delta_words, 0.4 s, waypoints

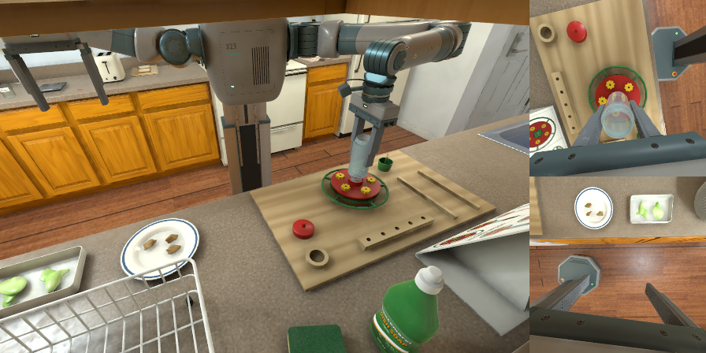R -489 203 615, 0 100 0, -98 0 -22, 128. L 262 379 601, 0 100 0, -31 0 95, 55. Base. Camera 519, -2 59 81, 100 3 0

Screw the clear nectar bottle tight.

R right 1 near 1 tipaway 0 L right 1 down 7 cw 62 close 10 B500500500
